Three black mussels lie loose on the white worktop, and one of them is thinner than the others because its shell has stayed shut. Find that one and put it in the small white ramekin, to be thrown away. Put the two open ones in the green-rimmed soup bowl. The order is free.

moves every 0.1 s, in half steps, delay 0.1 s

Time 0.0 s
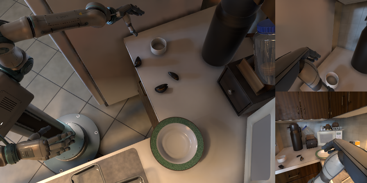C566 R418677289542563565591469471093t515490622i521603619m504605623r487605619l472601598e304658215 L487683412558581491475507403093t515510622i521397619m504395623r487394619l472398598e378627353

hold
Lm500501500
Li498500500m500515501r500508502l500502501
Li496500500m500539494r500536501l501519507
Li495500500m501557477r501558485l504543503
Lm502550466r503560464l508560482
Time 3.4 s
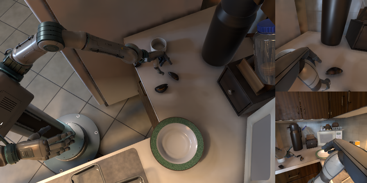C566 R418677289542563565591469471093t515490622i521603619m504605623r487605619l472601598e304658215 L520736384550577461439500421032t515488622i515417623m507464587r491469578l482468571e410649370

L528530481
L520528487
L512522493
L505518497
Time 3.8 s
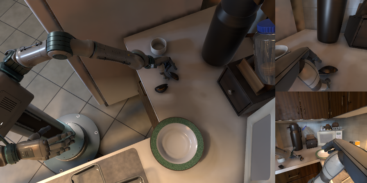C566 R418677289542563565591469471093t515490622i521603619m504605623r487605619l472601598e304658215 L525742380551577461439500421033t516488622i515417623m507464587r491469578l482468571e415658367

L502516499500500500500
Lt496500500
Lt497496500i500502500m500500499l501500500
Lt497492499i500507500m500501496r500501497l501500498
L502510501t497493499i500506500m500501497
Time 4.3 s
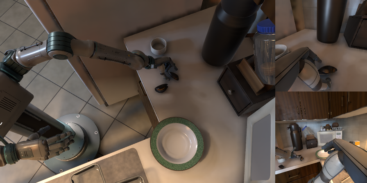C566 R417677289542563565591469471093t515490622i521603619m504605623r487605619l472601598e304658215 L526742380551576460439500421032t518487622i515417623m507464587r491469578l482468570e416659367

L502500501t497499500i500501500m500500499r500500499l500500499
L500498500t497506501i499496500m500499502r500499501l500499502
L500498500t497508501i499494500
Lt498509501
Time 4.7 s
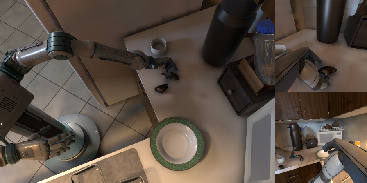C566 R418677289542563565591469471093t515490622i521603619m504605623r487605619l472601598e304658215 L526742380551577461439500421027t517484622i516419623m507464585r492469577l482468569e416658367

Lt498507500
Lt498503500i500501500
Lt499495500i500505500
Lt499495500i500506500
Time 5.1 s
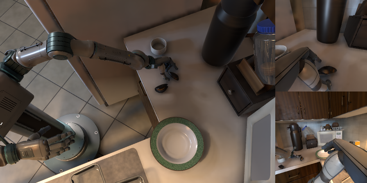C566 R418677289542563565591469471093t515490622i521603619m504605623r487605619l472601598e304658215 L526742380551577461439500421037t516491622i515415623m507464586r492468578l482468570e416658367

Li500506500
Li500507500
hold
Lt499497500i500505500
